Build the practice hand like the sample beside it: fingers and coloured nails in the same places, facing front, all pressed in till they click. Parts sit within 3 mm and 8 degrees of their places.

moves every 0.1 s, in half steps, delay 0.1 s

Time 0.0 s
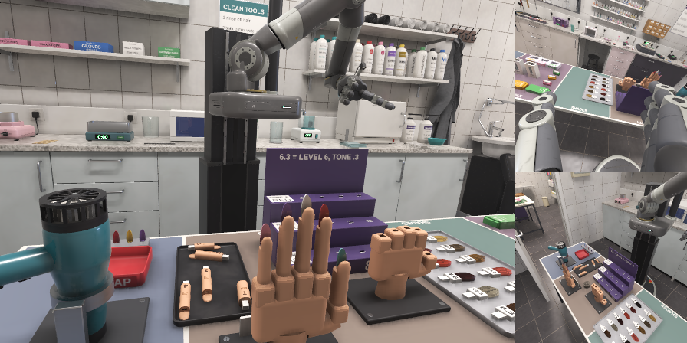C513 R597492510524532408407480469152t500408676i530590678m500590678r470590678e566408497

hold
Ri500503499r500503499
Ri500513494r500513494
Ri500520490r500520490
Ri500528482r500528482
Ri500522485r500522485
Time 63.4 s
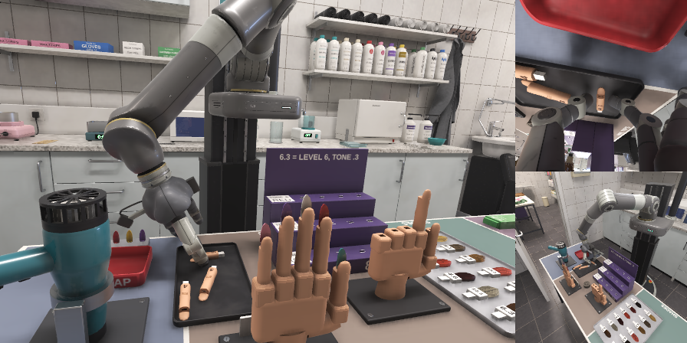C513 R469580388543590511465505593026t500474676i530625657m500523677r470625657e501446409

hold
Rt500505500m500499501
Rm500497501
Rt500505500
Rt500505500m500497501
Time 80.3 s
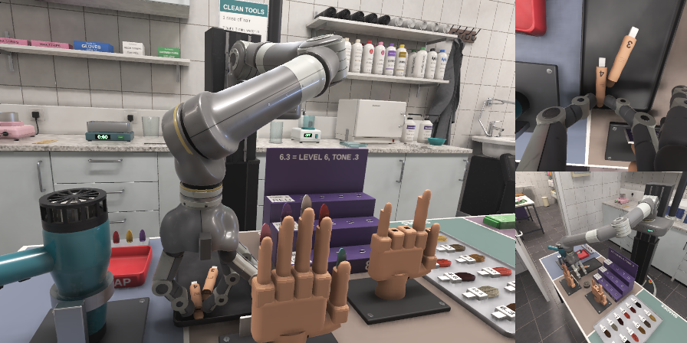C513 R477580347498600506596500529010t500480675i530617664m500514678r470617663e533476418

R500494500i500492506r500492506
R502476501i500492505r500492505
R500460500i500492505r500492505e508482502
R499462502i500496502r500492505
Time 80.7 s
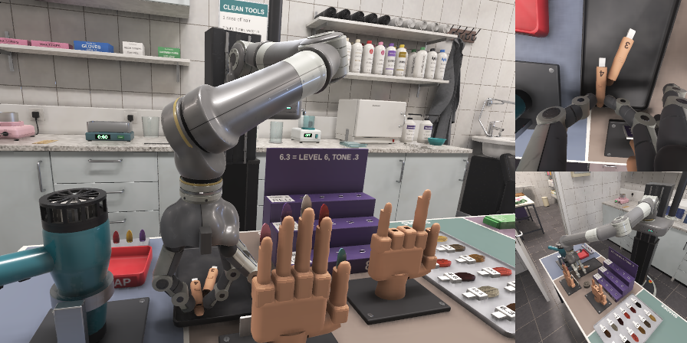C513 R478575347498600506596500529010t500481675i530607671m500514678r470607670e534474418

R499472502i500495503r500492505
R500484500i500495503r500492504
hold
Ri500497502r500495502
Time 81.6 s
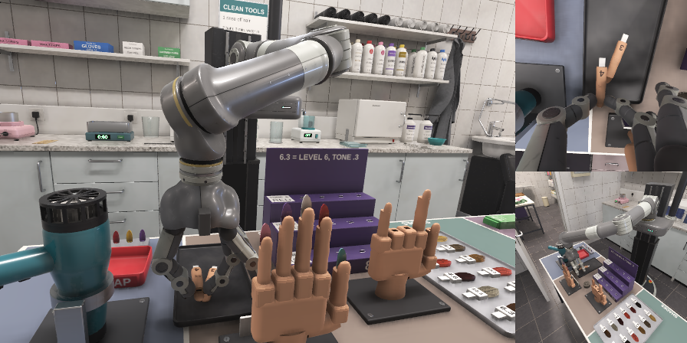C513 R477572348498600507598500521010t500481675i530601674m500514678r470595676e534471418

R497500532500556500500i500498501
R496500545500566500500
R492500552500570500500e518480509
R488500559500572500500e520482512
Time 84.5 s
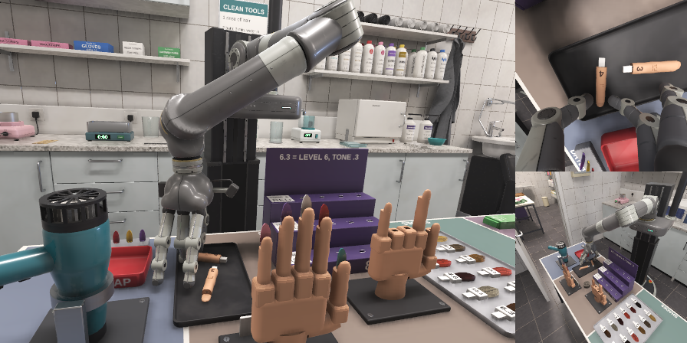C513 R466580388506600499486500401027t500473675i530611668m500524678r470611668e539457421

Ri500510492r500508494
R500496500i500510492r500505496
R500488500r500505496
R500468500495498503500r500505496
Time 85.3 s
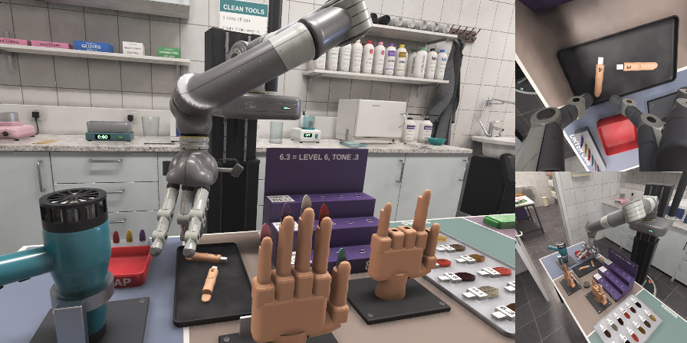C513 R467567388497598482496482402028t500473675i530624657m500525678r470620661e550451430

R503484505458482532500r500505496e587546574
R500488506459498528500r500502498e578554576
R500488506459522520500e568544577
R501488504463544506500e550512564
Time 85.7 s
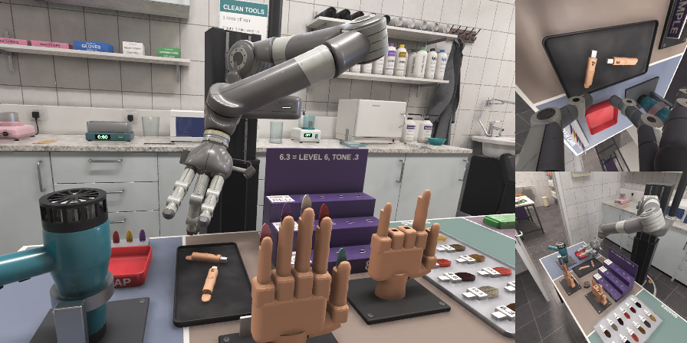C513 R467564389478585453502452412028t500473675i530624657m500525678r470624657e567460446

R501490502471560494500e524476540
R502494501480566482500e496434507
R502496499491566474500
R501494498498562470500e430374453
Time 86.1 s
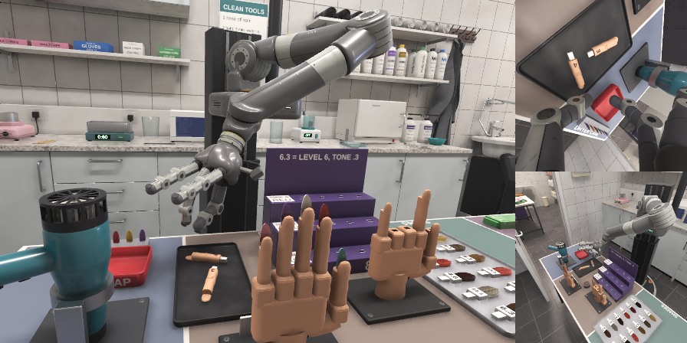C513 R467562389464581454457442431028t500473675i530624657m500525678r470625657e566446448

R499494498504554472500
R499496498506546473500
R499496496507536477500
R499496496507526481500
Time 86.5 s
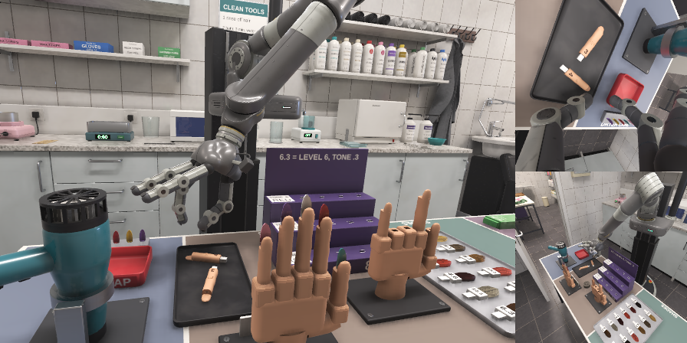C513 R467561389467589469425456451028t500473675i530624657m500525678r470625657e543421437

R499498498506522485500
R499498498506522485500
R499498498506518487500
R498498499505516489500
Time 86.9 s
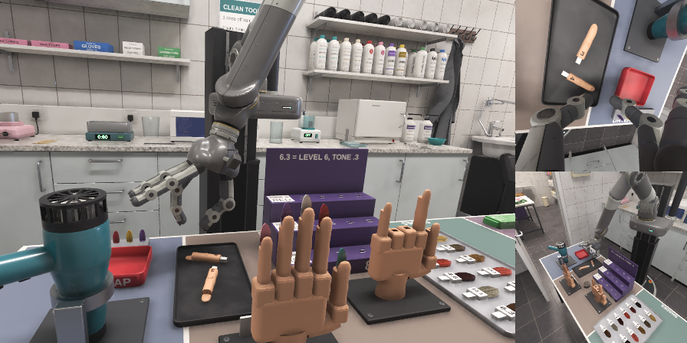C513 R466561389472593478414466463028t500473675i530624657m500525678r470625657e519407432

R500500500505514489500
R501498498505514489500
R498500499505516489500
R498500499506518487500
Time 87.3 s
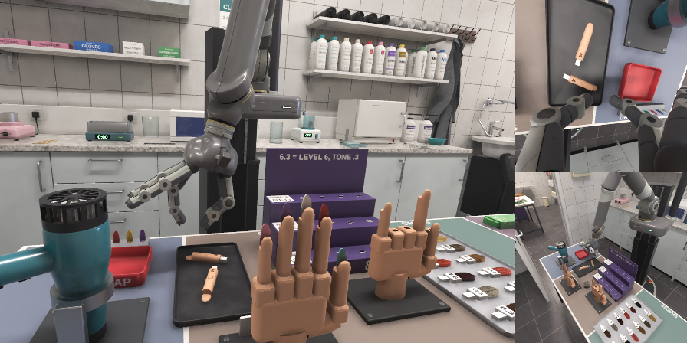C513 R466561389476596483408472471028t500473675i530624657m500525678r470625657e500402432

R500500500506520485500e408496503
R498500499506522485500
R498502499510530480500e411508506
R496502499513536477500
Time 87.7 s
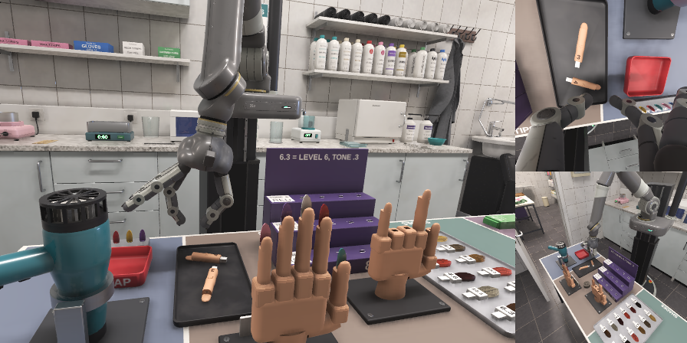C513 R466561388486599493402486490028t500473675i530624657m500525678r470625657e476401433

R496502499514544473500e404520508
R496502499515554469500
R498504499516560467500
R496506499517564469500
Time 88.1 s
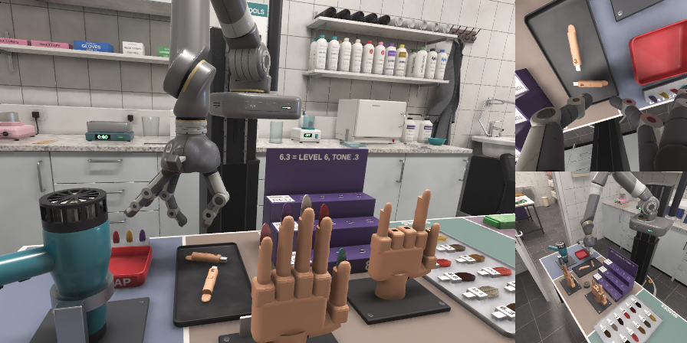C513 R466561388508600505404506528029t500473675i530624657m500525678r470625657e456407435

R494510500521566471500
R496510501522568473500
R496512501521570479500e446536506
R496514501519570483500
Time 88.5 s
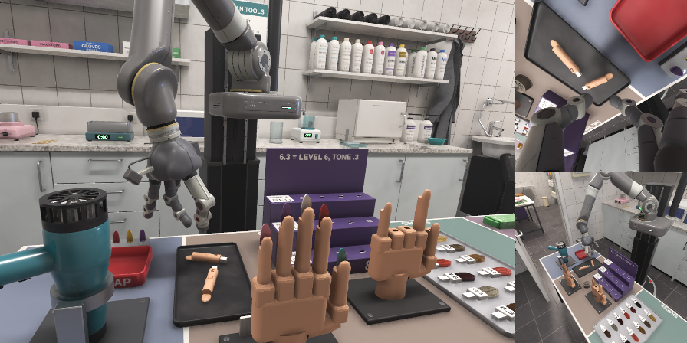C513 R466563388531595510434514574029t500473675i530624657m500525678r470625657e443415436

R498516501519568485500
R499518502520570487500
R499520502517570490500
R497526503514566494500e476514510
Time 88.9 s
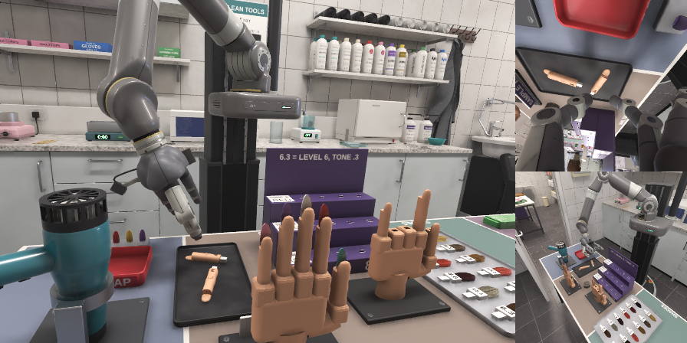C513 R466567388544590503484505599029t500473675i530624657m500525678r470625657e437419437

R499526504509554496500e479512509
R499520502504536499500e483508508
R499512502502520501500
hold
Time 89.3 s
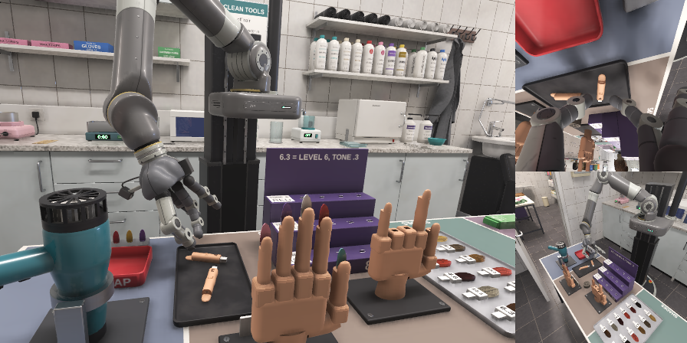C513 R466571389545589494514500599029t500473675i530624657m500525678r470625657e433421438

hold
R502508501
R502518501
R502526501
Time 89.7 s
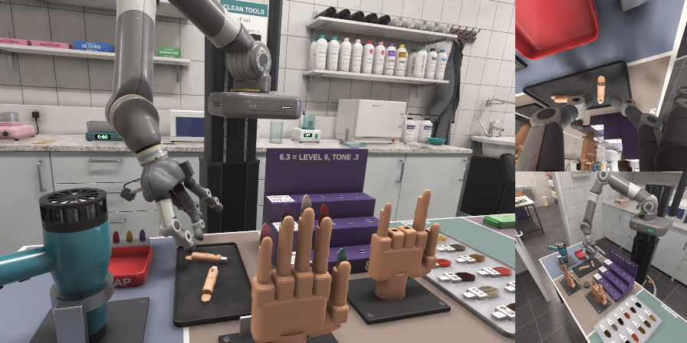C513 R466573389545589493515500599029t500473675i530624657m500525678r470625657e433423437

R502532499
R502530499
R500522500
R499514502
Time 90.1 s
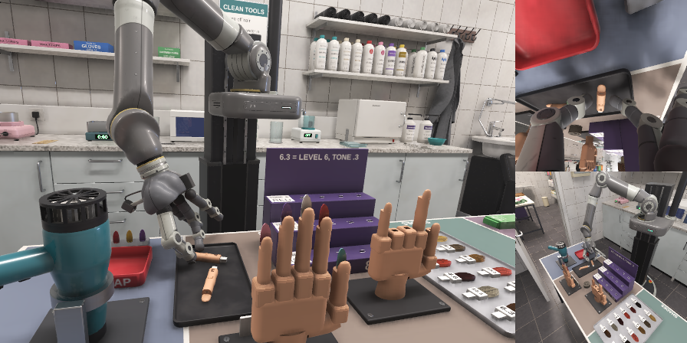C513 R466579389545589494514500599029t500473675i530624657m500525678r470625657e432428435

R500506500
R500502500
R500502500
Rt500499501
hold
Rt500503501m500496500
Rt500504500m500495500
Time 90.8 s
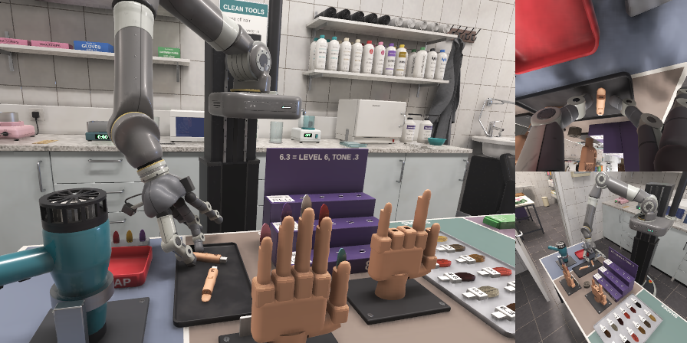C513 R466580389545589493514500599027t500474676i530624657m500524678r470625657e431429435

Rt500505500m500495500
Rt500505500m500495500
Rt500505500m500495500
Rt500505500m500495500
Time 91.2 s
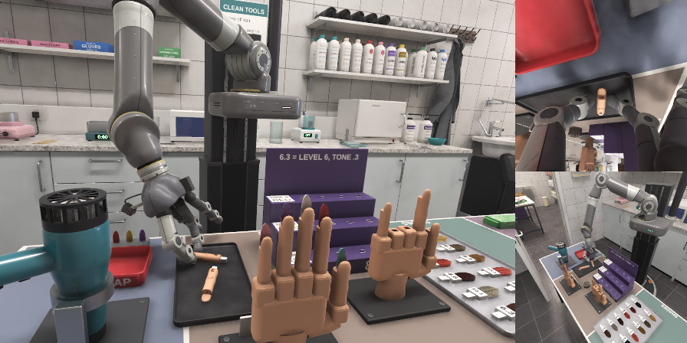C513 R466580388545589493514501599017t500478676i530624657m500518678r470625657e431429435

Rt500505500m500495500
Rt500505500m500494500
Rt500503499m500495498r500499501
Rt500505498i500497502m500491496r500494505
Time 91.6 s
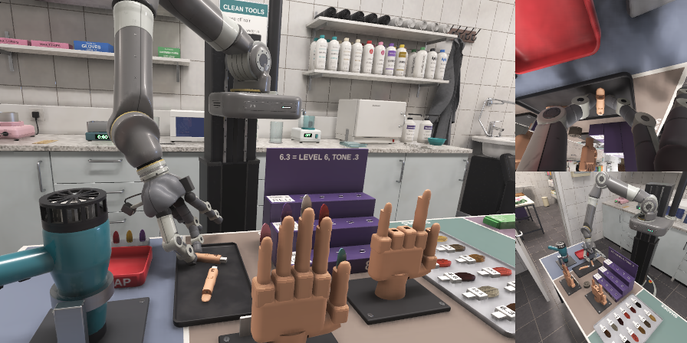C513 R466580388545589493514501599013t500480677i530624657m500516679r470625657e431429435

Rt500508496i500492506m500488494r500493506
R501500502i500493506r500493506
R501494502t500509497i500492506m500488495r500492506
R500478500t500507498i500492506m500490496r500492506
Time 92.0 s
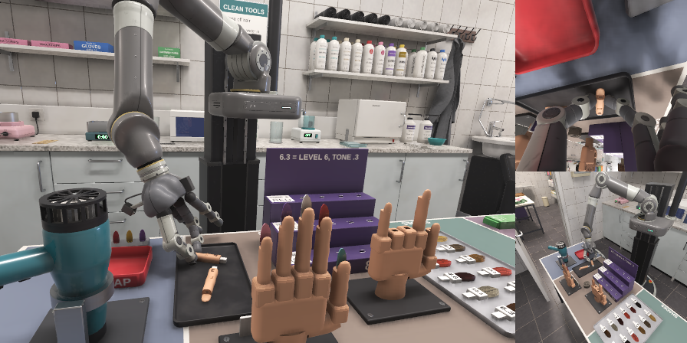C513 R466579389545589493514500599011t500481676i530617663m500515678r470617664e431428435

R500462500t500504499i500492506m500493498r500492506
R500462500i500492505m500494498r500492505
R502472501r500496503
R500484500i500498501r500499500
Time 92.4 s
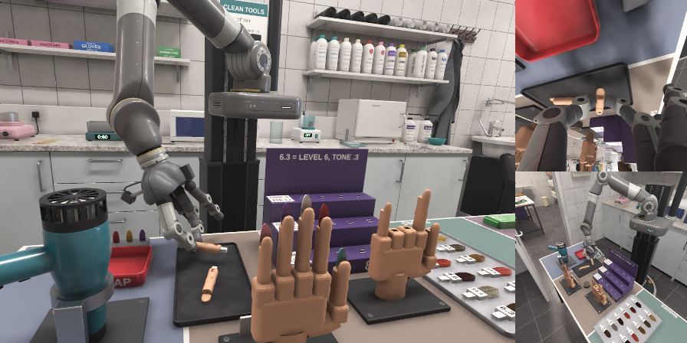C513 R466572389545589493514500599012t500480676i530607670m500515678r470607670e434422437

R500494500i500499500r500499500
Rr500501499
Ri500500499r500499500
hold
R500494500500496500500
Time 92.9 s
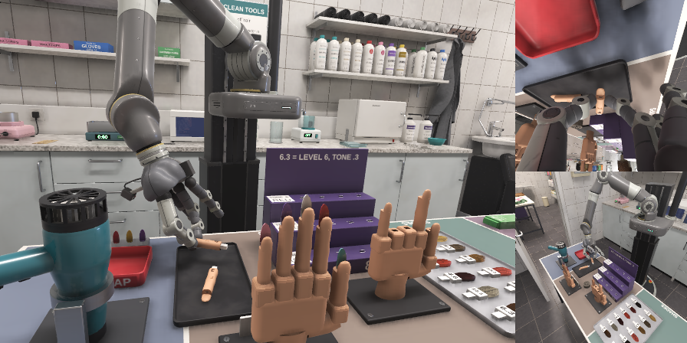C513 R466571389545589493514500599012t500480676i530606670m500515678r470607670e434421437

R501484498499490502500
R505468495499474510500e538470492
R512456495501456519500e568456482
R523454492499444525500i500500501
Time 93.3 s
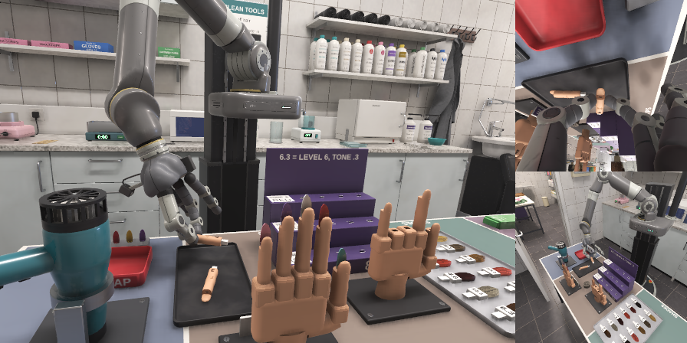C513 R467566388541591499500501600012t500480676i530607669m500515678r470606670e442415436

R532456488497440526500t500505498i500499502m500492497r500499501
R541458489493438525500t500506498i500496503m500491496r500496503
R549460489491436524500t500507498i500492504m500490496r500493504
R557464489487436523500i500494503m500488496r500492504
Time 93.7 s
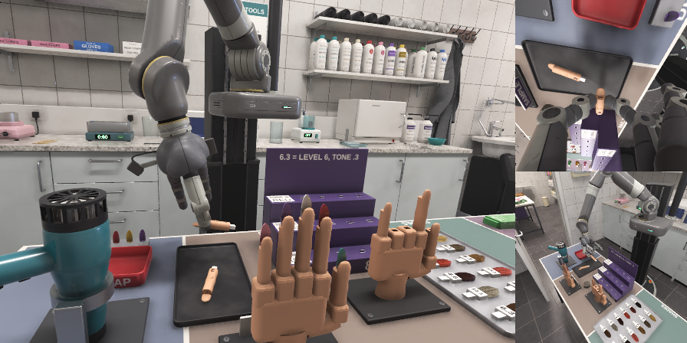C513 R474557386521597509455501589011t500480676i530605671m500515678r470605671e463405433

R562464486483438522500t500508497i500493503m500488495e586460512
R566464487481440522500i500495503r500495502e581460521
R570464489478440519500i500495502
R576464488477442514500r500497502
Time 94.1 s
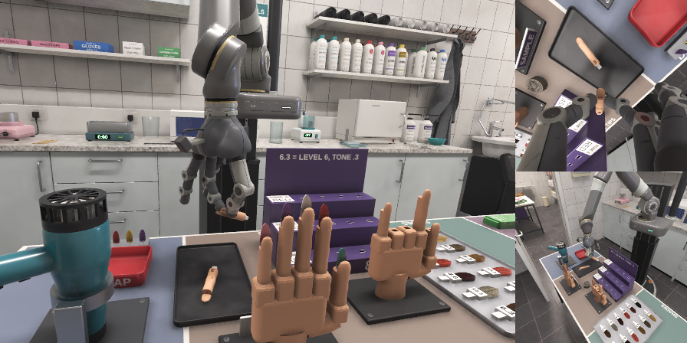C513 R487549383501600501419500559010t500481676i530597675m500515678r470597675e481396437

R580462487476444512500
R583462486472446511500
R585464487471448508500
R580468489472454503500
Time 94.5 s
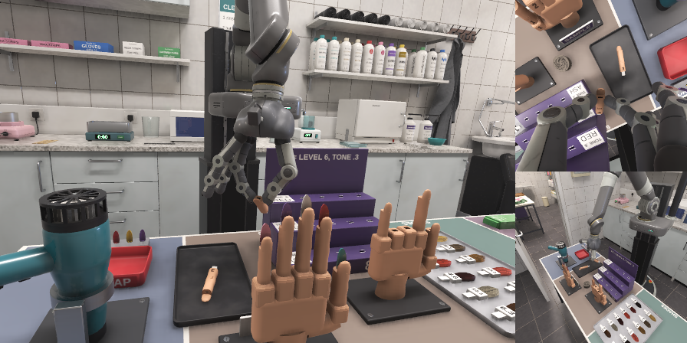C513 R505541380496598480402500519010t500481676i530595676m500515678r470595676e496389446

R572472489475462501500
R565474489475468499500
R562476493478472498500t500506498i500500501m500489496
R558478494480476496500t500507497m500488495
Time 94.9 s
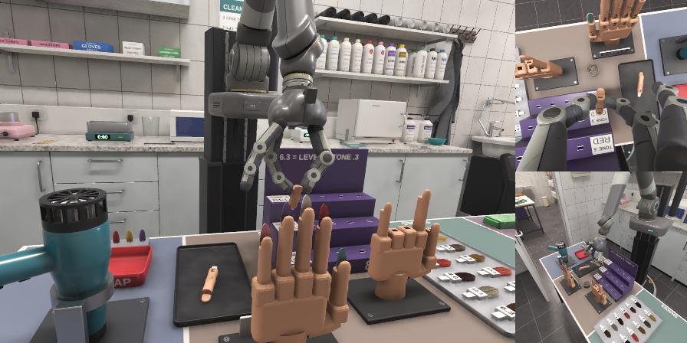C513 R521535377504592462401500490010t500481676i530595676m500515678r470595677e509386454

R557480491478478496500t500508497
R563480491474478495500t500507498i500499500m500489496
R572476489473476492500m500488495e560506529
R577476491470480489500t500508497e556512524
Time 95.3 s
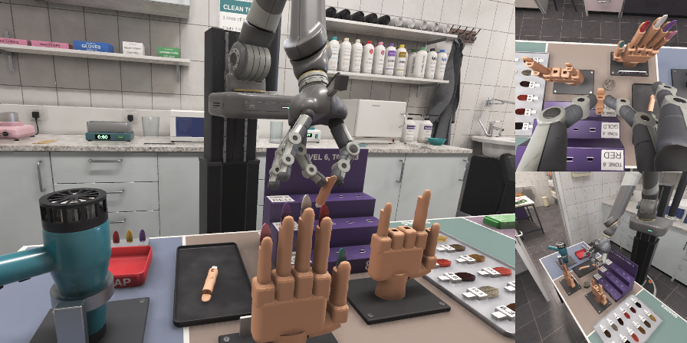C513 R535530375516584448404500472011t500481676i530594677m500515678r470595677e523386461

R578478489464484488500e571522522
R571486493464496488500e584534526
R557494495468510489500
R542506497468516489500
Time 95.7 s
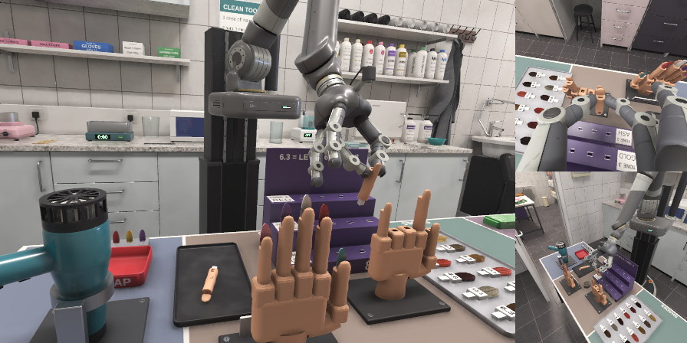C513 R552525373526567431407500464010t500481676i530594676m500515678r470595677e540392467

R530516498466518488500
R520524489471514492500
R513526477481506495500
R507522475490502497500t500507498m500489496
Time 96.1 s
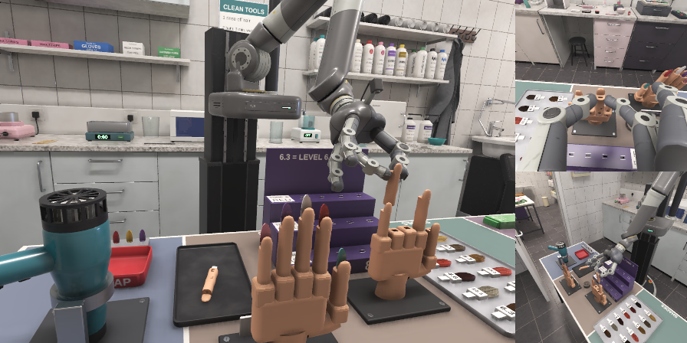C513 R558528370523549416403500474010t500481676i530594676m500515678r470595677e556406468

R503510482t500504499m500492497
R502502492t500503499i500505498m500494498r500504498
R501500498i500508496r500507496
Ri500509495r500509495
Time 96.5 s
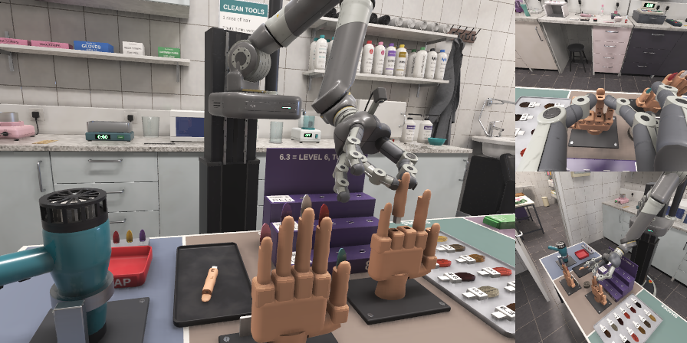C513 R559530367523546414403500474011t500480676i530597675m500515678r470596676e558409466

Ri500507496r500508496
hold
R499504502i500504498r500504498
R499510504498500499500
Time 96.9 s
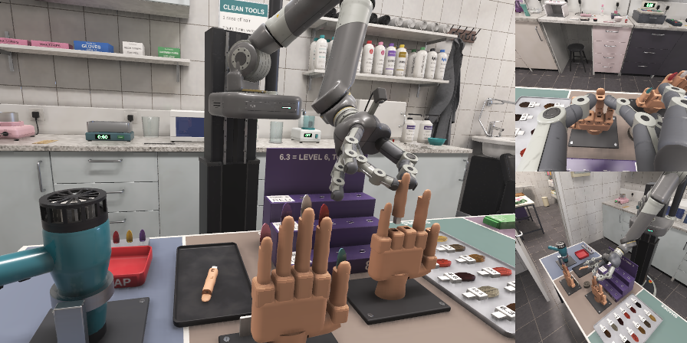C513 R559530367523546414403500474011t500480676i530604671m500515678r470606671e558409466

R499514502498502501500e518520503
R499516502498502501500e520522504
R499512502e513516499
R499510502
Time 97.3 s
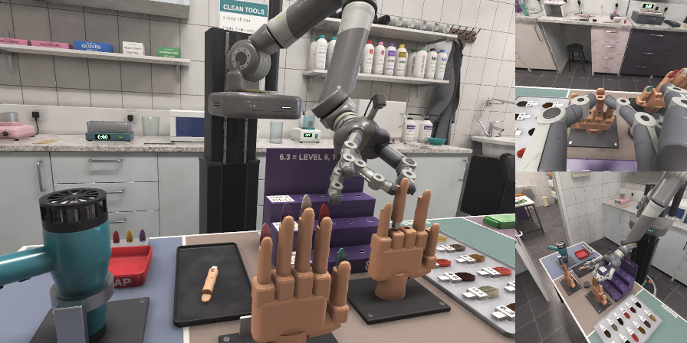C513 R559533367522545413403499475011t500480676i530607670m500515678r470607670e561412466

hold
R500502500
hold
hold
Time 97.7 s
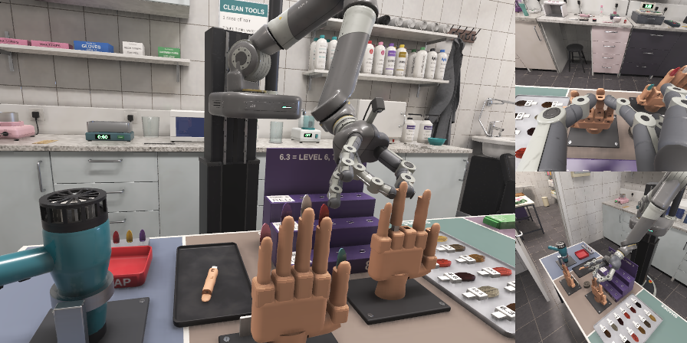C513 R559534367522545413403499475011t500480676i530607670m500515678r470607670e562414466

R500502500
R500506500
R500508500
R500508500
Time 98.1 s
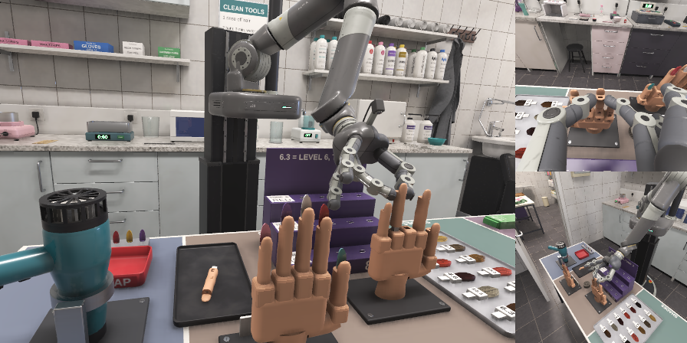C513 R559535367522545413403499475011t500480676i530607670m500515678r470607670e562415465

hold
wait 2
Rt500502499m500497499
Rt500501500m500499500
Rt500498500m500502500
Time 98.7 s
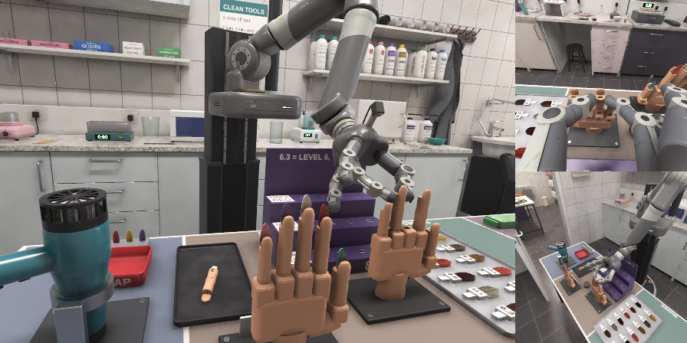C513 R559536367522545413403499475012t500480676i530607670m500516679r470607670e562415465

Rt500497500m500503500
Rt500496500m500504500
Rt500493500i500505497m500509500r500505497
Rt500495500i500511492r500511492
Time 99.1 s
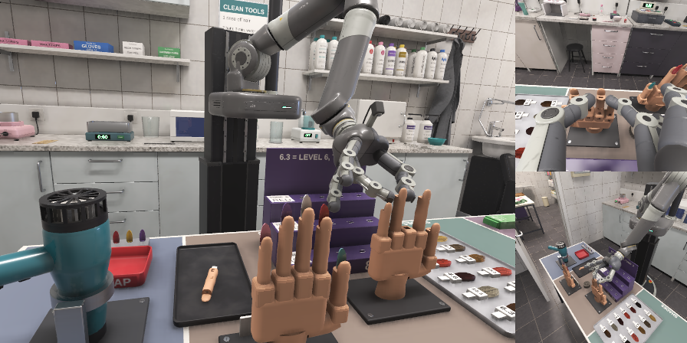C513 R559536367522545413403499475021t500476676i530607670m500520679r470608670e562415465

Ri500513491m500505500r500514490
Ri500512491r500512491
Ri500508494r500508494
R497496503i500505496r500504497
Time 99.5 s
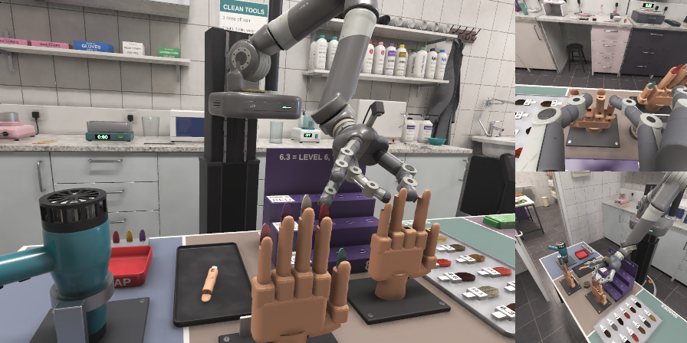C513 R559536367522545413403499475029t500473676i530621660m500525679r470623659e562415465

R498488508
R496476513506500502500
R493464517515500504500i500501499
R489464516526502503500r500501499
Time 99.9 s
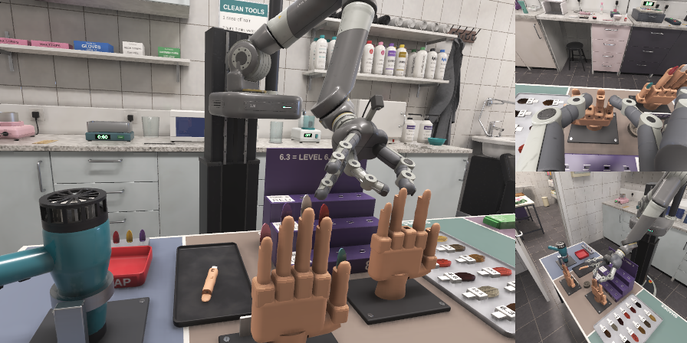C513 R558531370521549416403499475029t500473676i530624657m500525679r470624658e557407468

R485476510538506505500
R480488505545506504500
R472494503547506503500
R465498500543508502500
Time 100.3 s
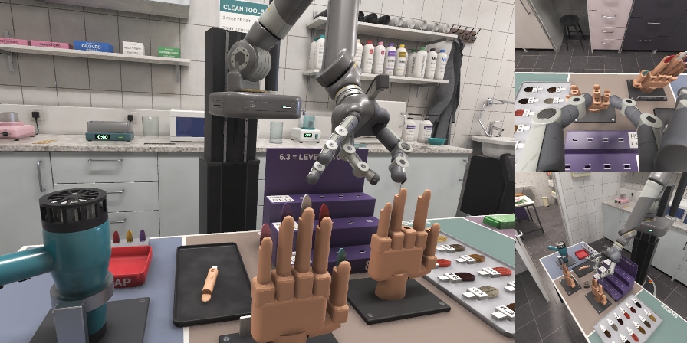C513 R554528372516573434402504480029t500473676i530625657m500525679r470624657e539392467

R465502498535506502500
R471506500527504499500
R473506499521502498500
R471506498521502498500
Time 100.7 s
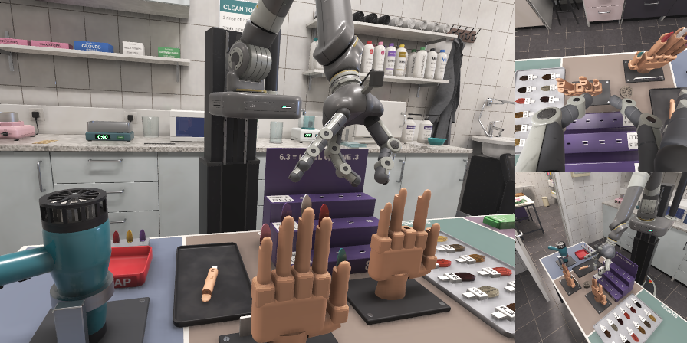C513 R547530373514586450401507485029t500473676i530625657m500525679r470624657e523387459

R469508498521502498500
R469510498519502497500
R469512498519502499500
R457516496523504498500
